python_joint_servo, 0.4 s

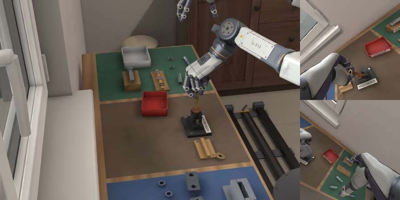R joints 105 38 -73 102 74 -97 61, 559 -131 293, 0 0 -100, 100 0 0, 96, tips 15 -12 123, 21 106 124, 4 106 125, -13 107 122, -28 104 102. L joints 97 33 -90 99 61 -81 74, 614 103 136, 0 0 -100, -100 -10 0, 7, tips 15 -36 124, 24 -57 125, 6 -59 125, -10 -42 58, -21 -40 53. Torso joints 579. Camera 910 1275 867, -10 -84 -53, -99 14 -3
right.servo_j([1.841, 0.655, -1.275, 1.788, 1.294, -1.690, 1.073])
right.gripper.move(0.096)
right.move_thumb(0.015, -0.012, 0.123)
right.move_index(0.021, 0.106, 0.124)
right.move_middle(0.004, 0.106, 0.125)
right.move_ring(-0.013, 0.107, 0.122)
right.move_little(-0.028, 0.104, 0.102)
left.servo_j([1.693, 0.574, -1.575, 1.734, 1.068, -1.422, 1.293])
left.gripper.move(0.007)
left.move_thumb(0.015, -0.036, 0.124)
left.move_index(0.024, -0.057, 0.125)
left.move_middle(0.006, -0.059, 0.125)
left.move_ring(-0.010, -0.042, 0.058)
left.move_little(-0.021, -0.040, 0.053)
torso.move(0.579)

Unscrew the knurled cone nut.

right.servo_j([1.843, 0.656, -1.274, 1.787, 1.295, -1.691, 1.072])
left.servo_j([1.770, 0.286, -1.697, 1.439, 1.225, -1.878, 2.088])
left.gripper.move(0.000)
left.move_thumb(0.018, -0.049, 0.120)
left.move_index(0.023, -0.051, 0.123)
left.move_middle(0.006, -0.052, 0.122)
left.move_ring(-0.010, -0.043, 0.056)
left.move_little(-0.021, -0.040, 0.052)
torso.move(0.578)
